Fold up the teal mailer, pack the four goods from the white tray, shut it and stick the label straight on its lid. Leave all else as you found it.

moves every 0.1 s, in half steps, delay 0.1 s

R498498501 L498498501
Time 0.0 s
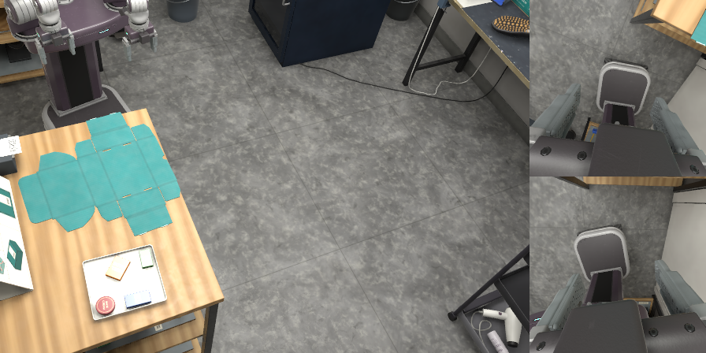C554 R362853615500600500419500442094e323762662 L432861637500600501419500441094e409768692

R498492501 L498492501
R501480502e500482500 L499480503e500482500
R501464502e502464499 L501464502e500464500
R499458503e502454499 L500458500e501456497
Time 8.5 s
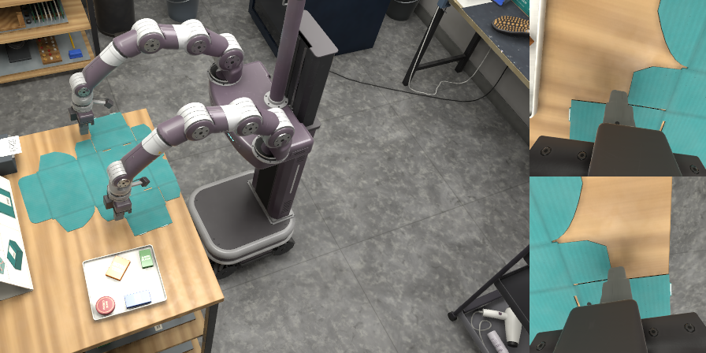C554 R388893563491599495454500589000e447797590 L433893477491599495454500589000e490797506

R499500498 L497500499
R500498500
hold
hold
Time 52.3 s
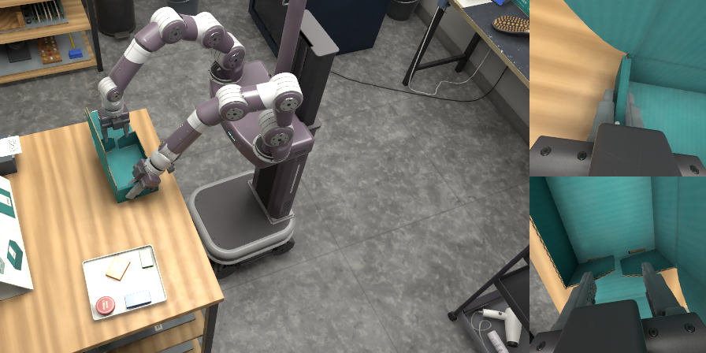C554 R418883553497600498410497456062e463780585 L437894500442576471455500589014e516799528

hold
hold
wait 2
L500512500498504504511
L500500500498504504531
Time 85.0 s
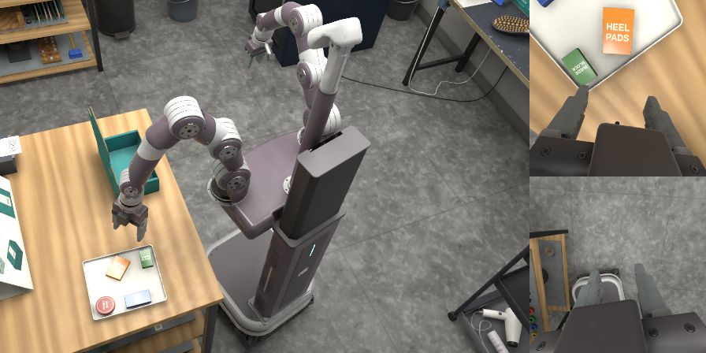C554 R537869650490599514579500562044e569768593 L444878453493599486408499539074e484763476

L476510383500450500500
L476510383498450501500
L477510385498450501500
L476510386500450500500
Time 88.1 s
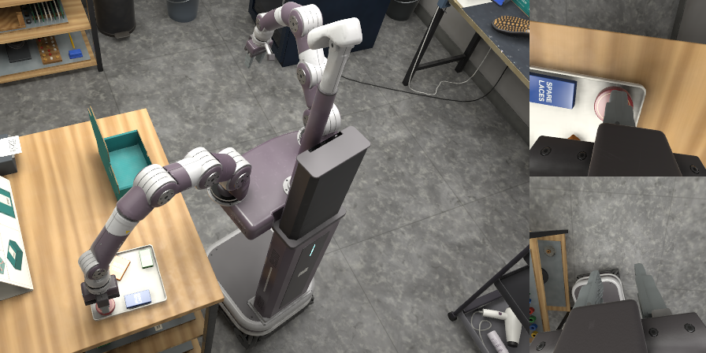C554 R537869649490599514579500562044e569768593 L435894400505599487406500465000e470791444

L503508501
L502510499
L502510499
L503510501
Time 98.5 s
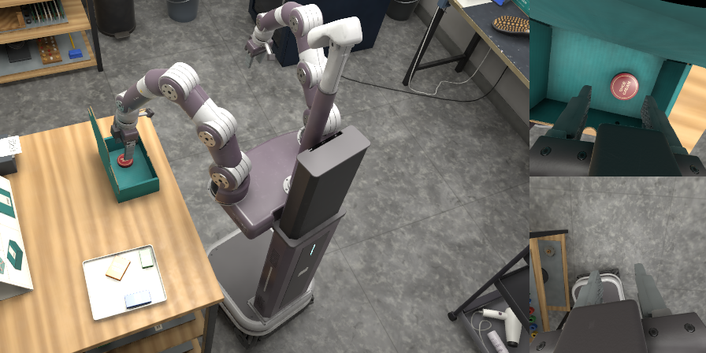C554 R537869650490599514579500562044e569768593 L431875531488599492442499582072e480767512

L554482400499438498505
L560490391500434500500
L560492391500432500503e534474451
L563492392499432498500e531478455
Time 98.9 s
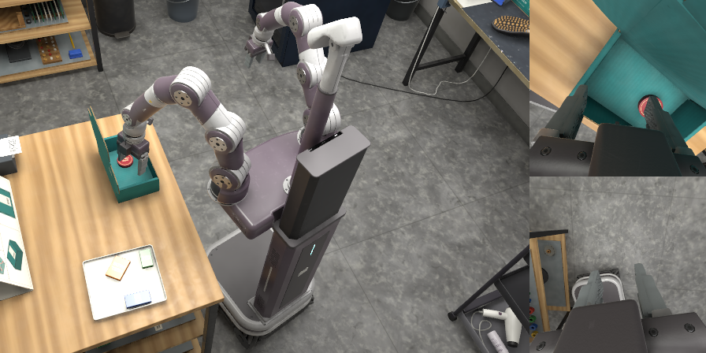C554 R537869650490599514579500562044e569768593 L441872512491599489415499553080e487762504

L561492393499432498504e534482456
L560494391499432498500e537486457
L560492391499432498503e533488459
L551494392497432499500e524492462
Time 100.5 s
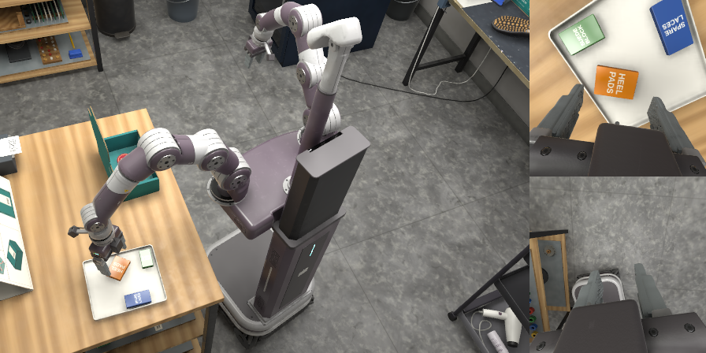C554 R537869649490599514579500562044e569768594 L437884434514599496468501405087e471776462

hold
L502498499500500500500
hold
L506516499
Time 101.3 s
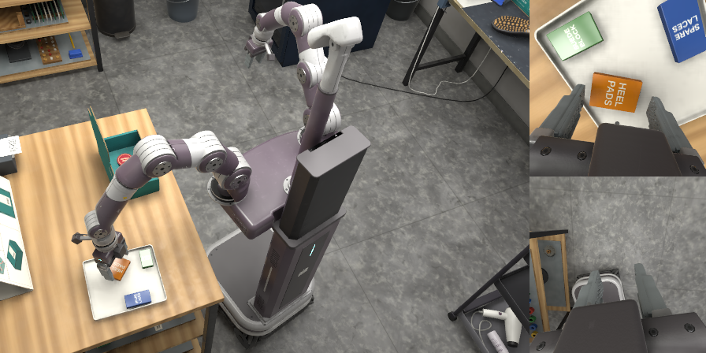C554 R537869649490599514579500562044e569768594 L439894434514599496469500405084e468781460

L507520500
L505502501498500501497
L503498501
L500498500500500500497
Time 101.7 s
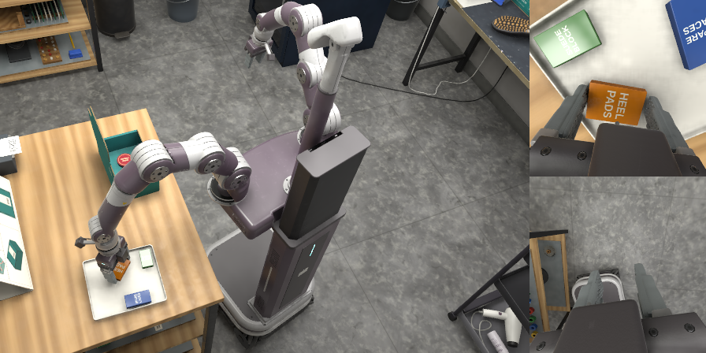C554 R537869650490599514579500562044e569768594 L440899434514599495469499405078e466785458

hold
L503498501500500500497
hold
L503496501500500500497
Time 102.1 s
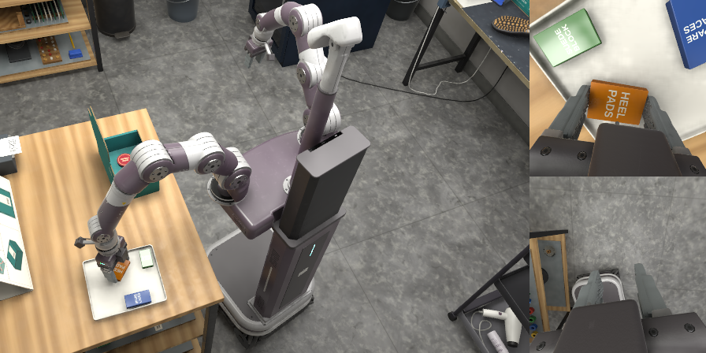C554 R537869649490599514579500562044e569768594 L439899435514599495469500405072e466785458

hold
L502498499501500502497
hold
L502474499500500500497
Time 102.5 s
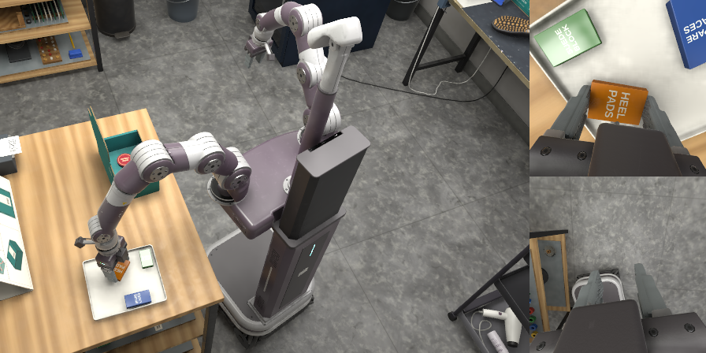C554 R537869649490599514579500562044e569768594 L439899434513599495469500405069e466785458

L502432499
L503424501
L505456501
L503488501500500500497
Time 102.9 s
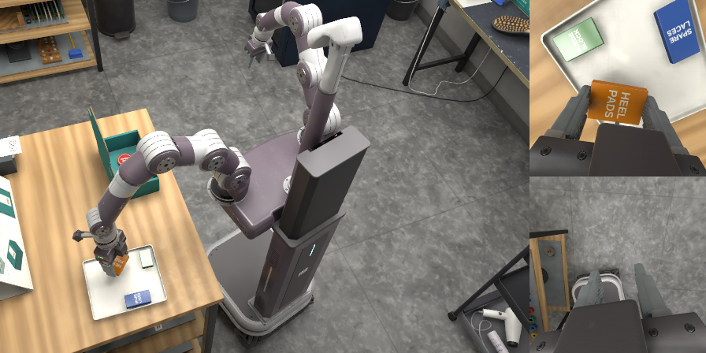C554 R537869650490599514579500562044e569768594 L439888435513599495469499405069e470778461

hold
hold
hold
L521482539500510500500
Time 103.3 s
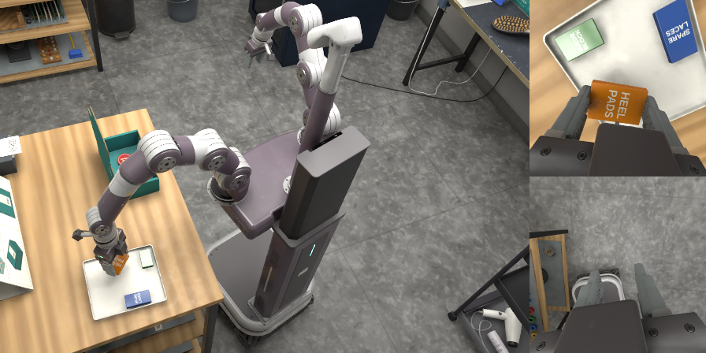C554 R537869649490599514579500562044e569768594 L439887434513599495469499405069e470778461

L539466577500520500500
L549458597500526500500
L547458598502526499500
L547460598502528499500
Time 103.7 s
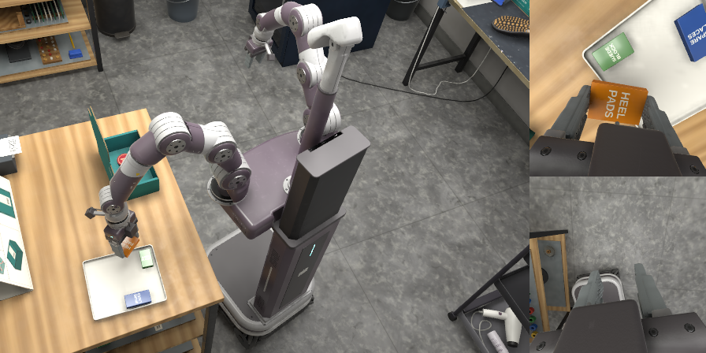C554 R537869650490599514579500562044e569768594 L446881450512599492456499410069e476770470

L546460596502528499500
L545462597502526499500
L539466596503526498500
L521474597503526498500
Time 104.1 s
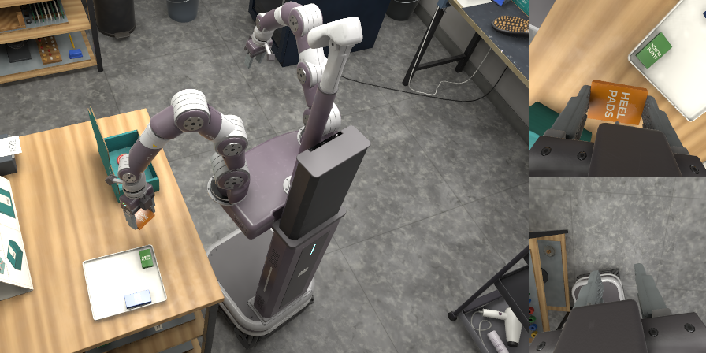C554 R537869650490599514579500562044e569768594 L455873470511599490439498420069e488761483

L498484597502526499500
L473496598502526499500
L457504599503528498500
L448510599504528500500
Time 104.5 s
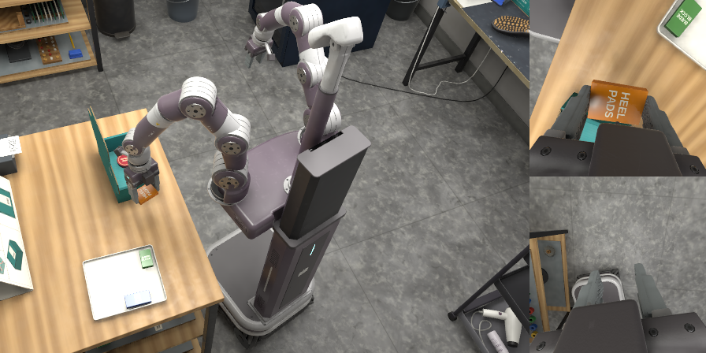C554 R537869650490599514579500562044e569768594 L453871490509599488425499434069e492759492

L445510599503526501500
L448514595503524501500
L452522587503524501500
L463542567503520501500
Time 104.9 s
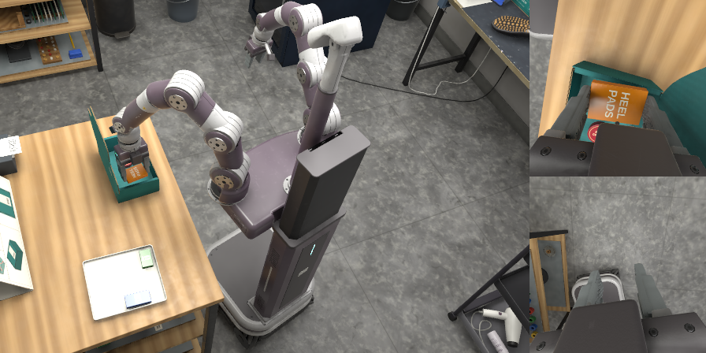C554 R537869650490599514579500562044e569768594 L442874510508599486414500448069e483763502

L472562547503514501500
L485580525
L495588510
L501580502
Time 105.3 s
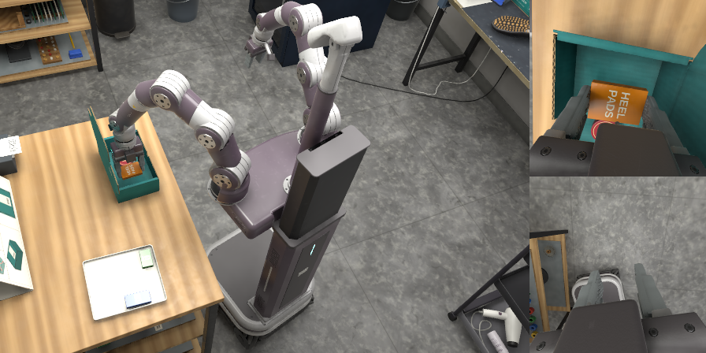C554 R537869650490599514579500562044e569768593 L437887518507599486410500456069e472773510

L502564499
L502538499
L500514500501502502513
hold
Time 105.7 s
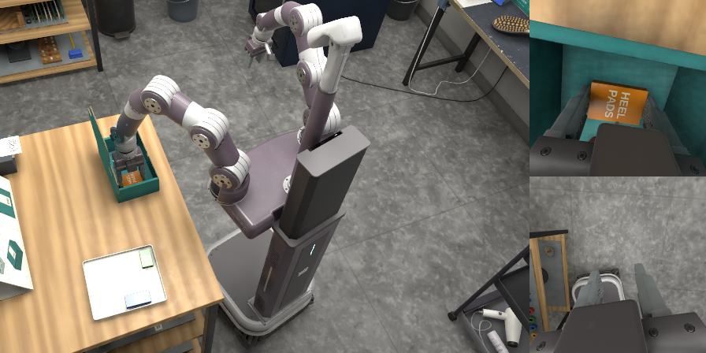C554 R537869650490599514579500562044e569768593 L437899518506599487410500456080e466781513

hold
hold
L502498499
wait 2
L502460499
L502422499
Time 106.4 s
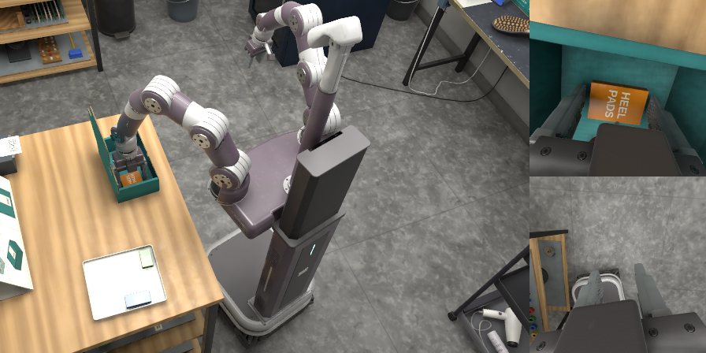C554 R537869650490599514579500562044e569768593 L437898518506599487410500457082e466781513

L504402495
L511406487
L519422470
L531444451499500498506
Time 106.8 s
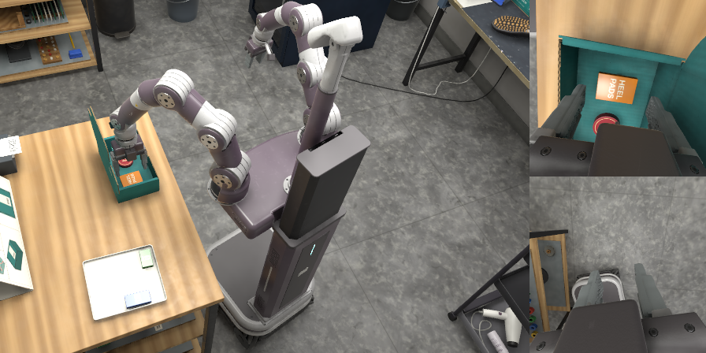C554 R537869650490599514579500562044e569768594 L439878516505599487410499457082e478768507

L543466427499502498500
L552484412499504498511
L558496402
L557500400498502501500
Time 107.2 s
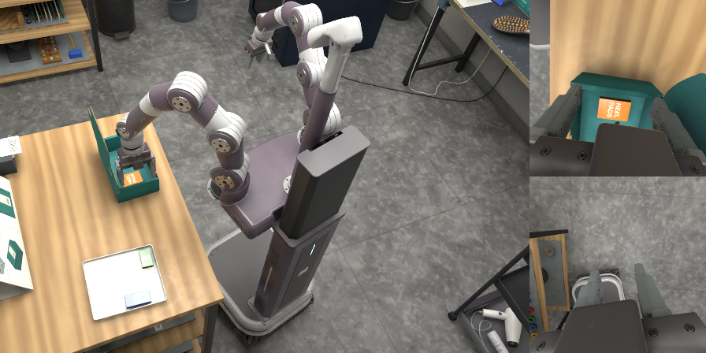C554 R537869650490599514579500562044e569768594 L447874502506599487409500458093e485763500

Re500502500 L546502398498504501500e523484458
L535504395
L520508390498504497500
L512512388
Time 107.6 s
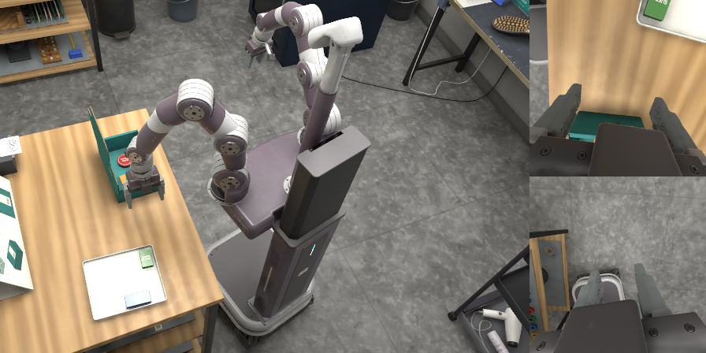C554 R537869650490599514579500562044e569768594 L455875481505599488408500460093e490759490

L507512384497504499500
L505512385
L505512385496504500500
L505512385497504499500
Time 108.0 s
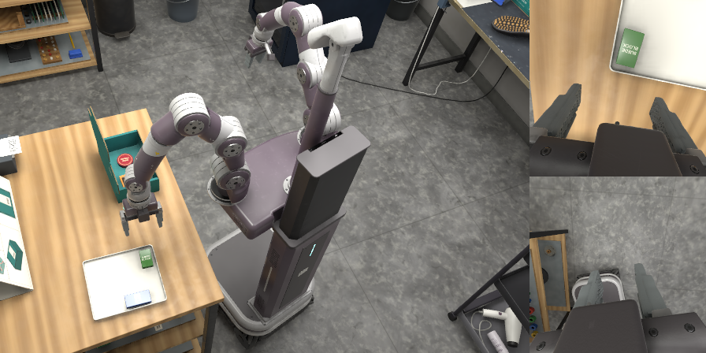C554 R537869650490599514579500562044e569768594 L456878454505599488407500463093e487762477

L503512386497504499500
L502512384
L504512383497504502500
L505512385
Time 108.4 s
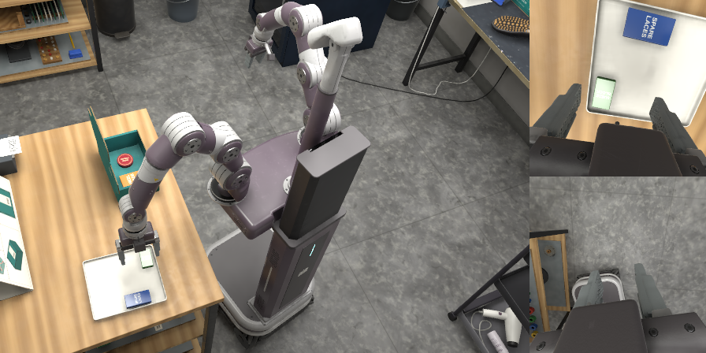C554 R537869650490599514579500562044e569768594 L456881434505599488406500465093e485765467

L505512385497504499500
L505512392497504499500
L502506431
L502500473
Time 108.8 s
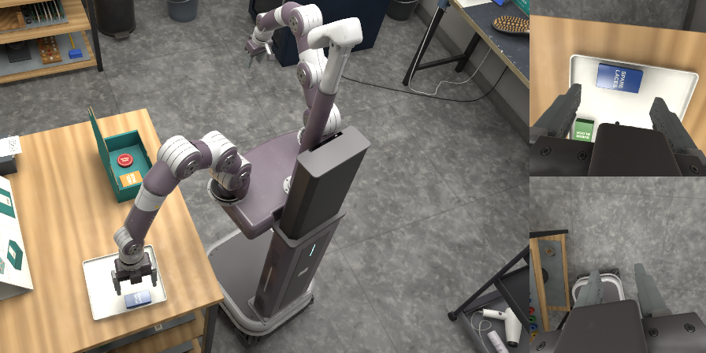C554 R537869649490599514579500562044e569768594 L456884412504599487405500468093e484772453

hold
hold
hold
hold
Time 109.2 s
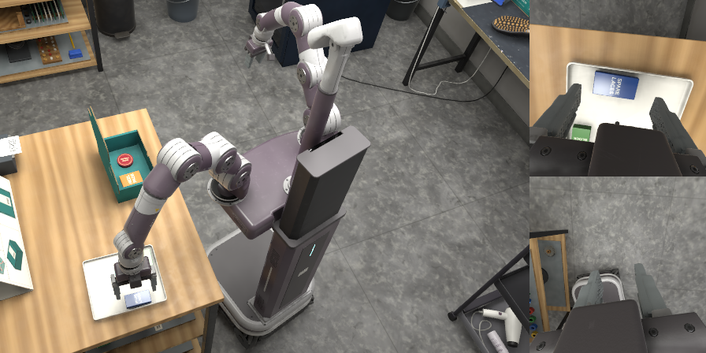C554 R537869650490599514579500562044e569768594 L456883411504599486405500468093e484773452

L503534498
L505566497500498500497
L507574496
L504558495500500500497
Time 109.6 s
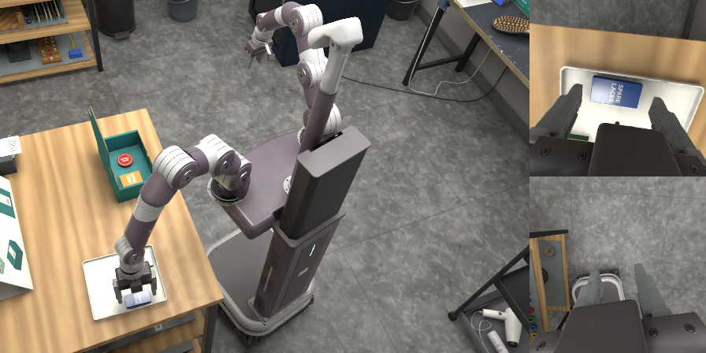C554 R537869649490599514579500562044e569768594 L457892410505599487406500467090e481777449

L505534497
L504510500498500501497
L503498501
L501498502500500500497
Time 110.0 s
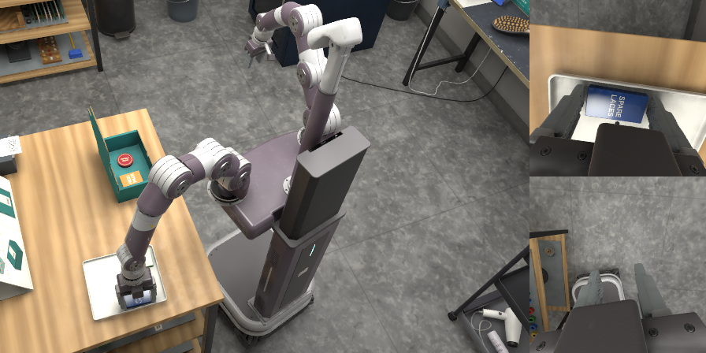C554 R537869649490599514579500562044e569768594 L457899410504599486406500467084e479782445

hold
L502498499500500500497
hold
L503498501500500500497
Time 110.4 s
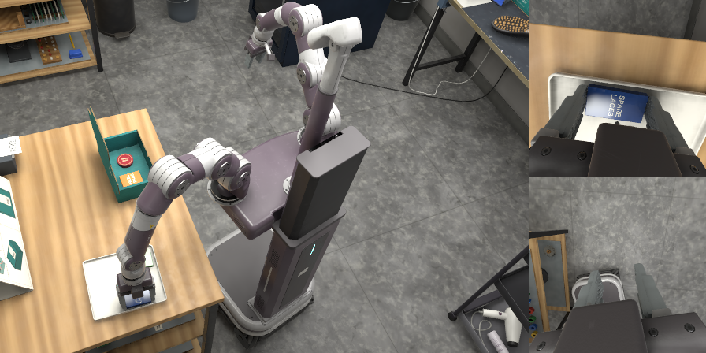C554 R537869649490599514579500562044e569768594 L457899410505599486406500467078e479782445

hold
L501498502500500500497
hold
L503490501500500500497
L502454499
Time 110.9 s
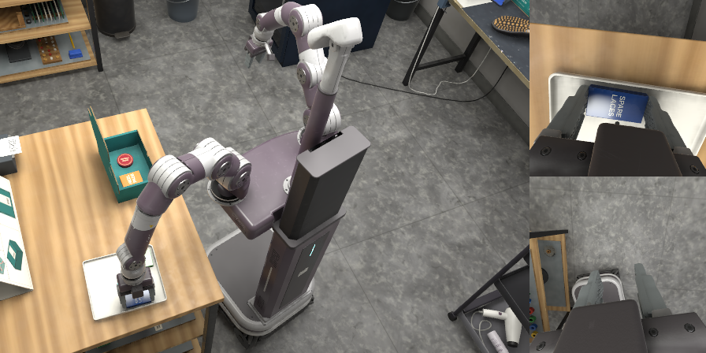C554 R537869649490599514579500562044e569768594 L457898410505599486406500467074e479782446

L502422499500500500497
L504436502
hold
hold
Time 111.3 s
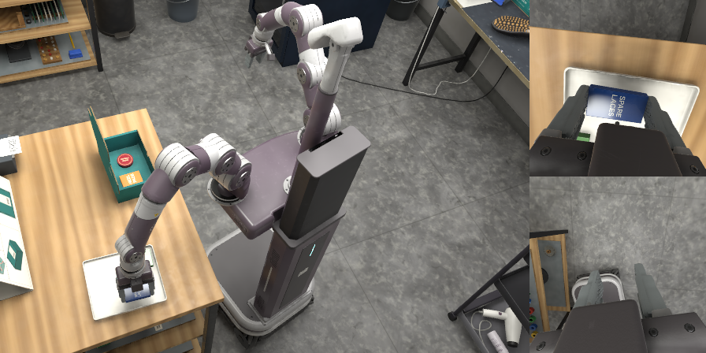C554 R538869650490599514579500562044e569768594 L458887410505599486406500467074e483775450

L499500498
hold
hold
hold
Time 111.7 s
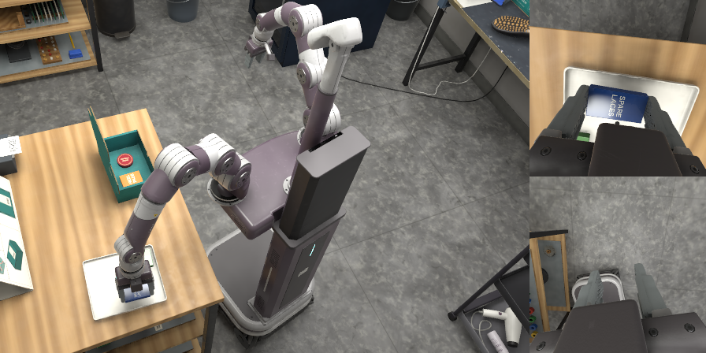C554 R537869649490599514579500562044e569768594 L457887410505599486406500467074e483775450

L503498501
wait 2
L501490548501498502500
L499482594
L499476618500496500500
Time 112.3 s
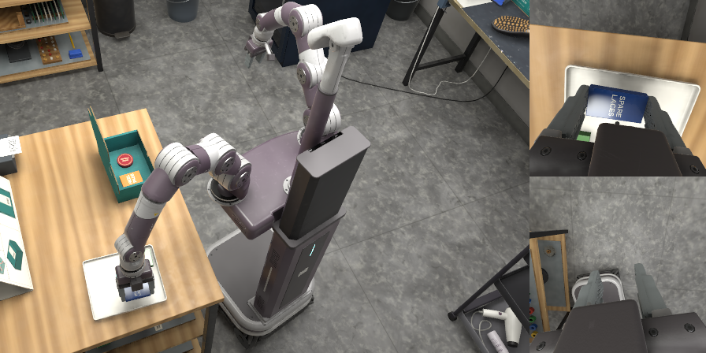C554 R537869649490598514579500562044e569768594 L457887413505599487406500467074e483774452

L499476618500496500500
L499480618
L499480618503496501500
L499480618
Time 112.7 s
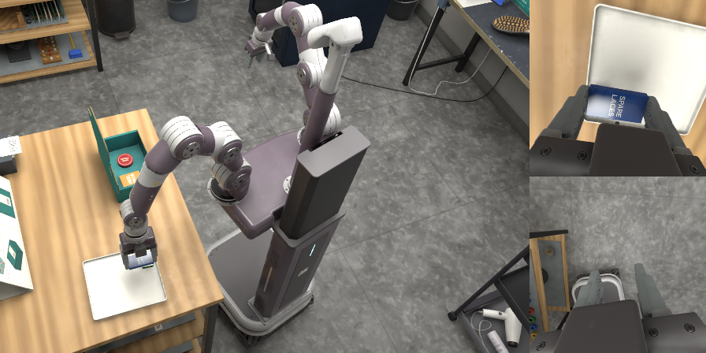C554 R537869650490599514579500562044e569768593 L457882437505599486406499465074e485766467

L499480618502496499500
L499480618
L500480617503496501500
L499480618
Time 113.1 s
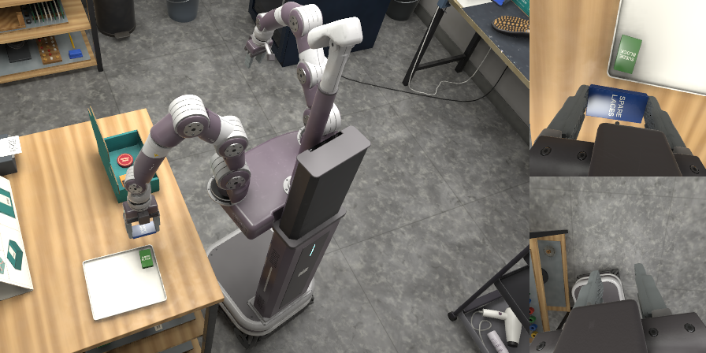C554 R537869650490599514579500562044e569768593 L456878461505599485407499462074e488762481

L495480615504496500500
L484482613504496500500
L470484609504496500500
L459486606
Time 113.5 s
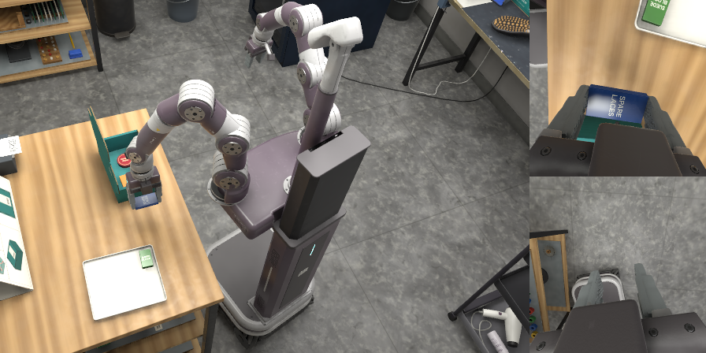C554 R537869650490599514579500562044e569768593 L454874485505599485408499460074e491760492

L450488603503496501500
L445492599503496501500
L448502592
L457524575503498501500
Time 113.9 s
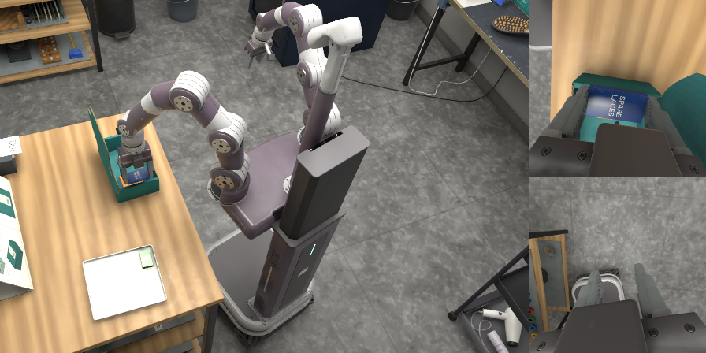C554 R537869650490599514579500562044e569768593 L444872506506599486409499458074e485763501

L469548554503498501500
L483572529503498501500
L493586511
L499584503
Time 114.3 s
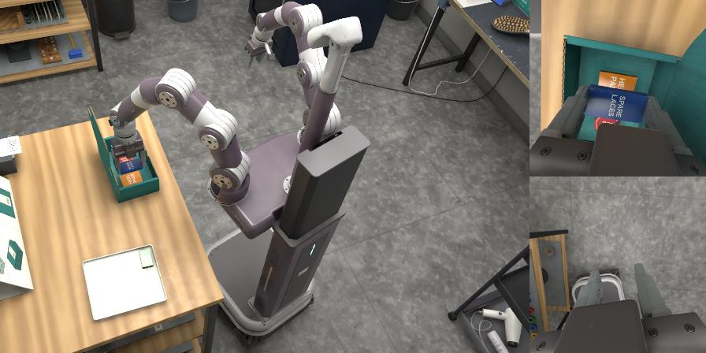C554 R537869650490599514579500562044e569768593 L437884518507599486410500456074e472773510

Re497502499 L501568502e459538518
L500540500
L502514499501500502513
hold
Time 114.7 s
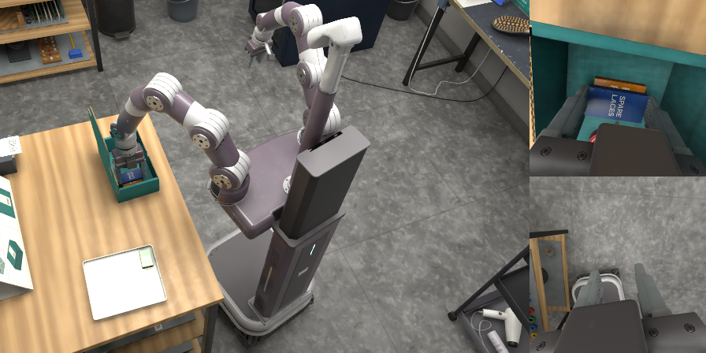C554 R537869650490599514579500562044e569768593 L437896519506599487410500456074e467779512

L503496498500500500500
L502498499
hold
hold
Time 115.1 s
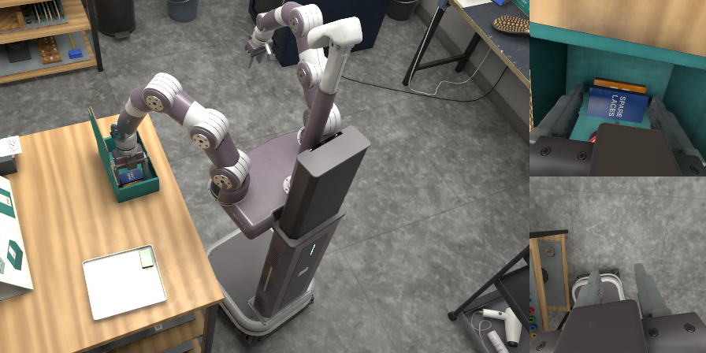C554 R537869650490599514579500562044e569768593 L437895518506599487410500456087e467778512

hold
L502458499
L502418499
L506398494500496500500
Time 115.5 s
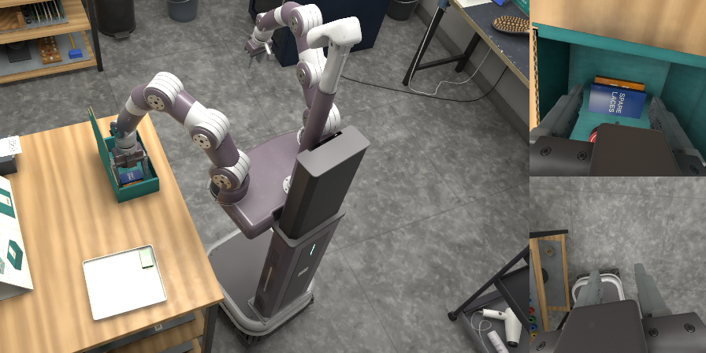C554 R537869650490599514579500562044e569768593 L437890519506599487410500456087e468777512

L513404483500492500500
L522422463500480500500
L535444442499468498497
L547468420499454498500
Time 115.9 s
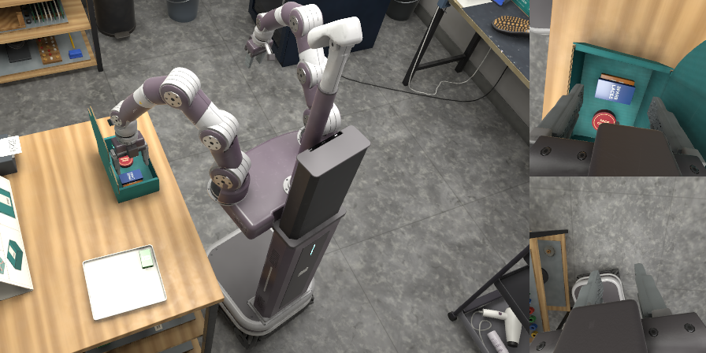C554 R537869650490599514579500562044e569768593 L440873514507599488415499447087e480765505

L555484406499446498497
L557496398500442500497
L555502394499440498497
L545508393499440498497
